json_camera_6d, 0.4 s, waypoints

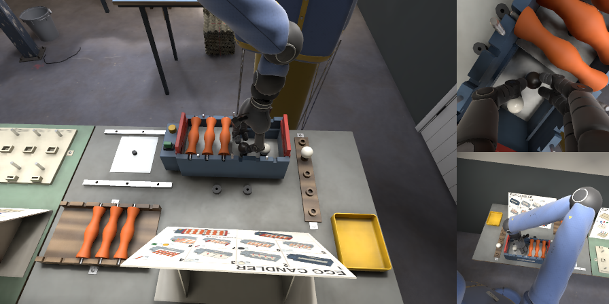R 58 -31 825, -16 56 81, -50 -76 42, 22, tips 0 -23 177, 15 21 178, -15 22 177. Base. Camera 1570, -2 -56 -83
{"arm": {"position": [0.058, -0.031, 0.825], "rotation": [-0.853, 0.333, -0.403, -0.496, -0.757, 0.424], "gripper": 0.022, "thumb": [0.000, -0.023, 0.177], "index": [0.015, 0.021, 0.178], "middle": [-0.015, 0.022, 0.177]}, "base": [0.000, 0.000, 0.000]}

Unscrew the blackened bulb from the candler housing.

{"arm": {"position": [0.053, -0.031, 0.824], "rotation": [-0.963, -0.254, 0.090, 0.258, -0.776, 0.576], "gripper": 0.022, "thumb": [0.000, -0.023, 0.176], "index": [0.015, 0.021, 0.178], "middle": [-0.015, 0.022, 0.178]}, "base": [0.000, 0.000, 0.000]}
